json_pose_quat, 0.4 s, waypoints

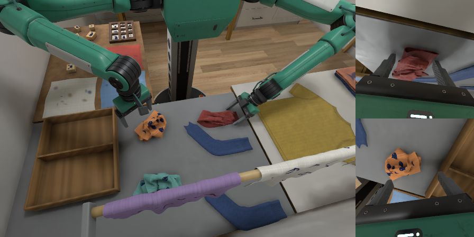R 468 -335 193, 0 0 -100, 50 -86 0, 101. L 454 114 16, 0 -57 -82, 100 0 0, 84. Base. Camera 826 -283 719, -50 15 -85, 24 97 3
{"right": {"position": [0.468, -0.335, 0.193], "rotation": [0.002, 0.965, 0.261, -0.003], "gripper": 0.101}, "left": {"position": [0.454, 0.114, 0.016], "rotation": [0.212, 0.673, 0.675, -0.214], "gripper": 0.084}, "base": [0.000, 0.000, 0.000]}

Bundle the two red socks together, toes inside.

{"right": {"position": [0.468, -0.335, 0.192]}, "left": {"position": [0.453, 0.114, 0.016], "rotation": [0.215, 0.671, 0.675, -0.218], "gripper": 0.074}}
